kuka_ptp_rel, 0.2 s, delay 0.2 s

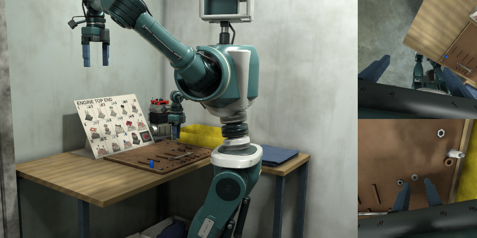R joints 45 79 -69 110 -107 71 38, 357 -395 892, 0 -1 -100, -9 -100 1, 30. L joints 142 43 -118 94 126 -98 44, 430 231 1283, 0 0 -100, 0 -100 0, 110. Torso joints 481. Base. Camera -300 1401 1330, 33 -93 -18, -94 -34 2

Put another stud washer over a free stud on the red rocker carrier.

R: PTP_REL {A1 -0.42, A2 -0.49, A3 -0.32, A4 -0.33, A5 -0.79, A6 -0.51, A7 -0.01}
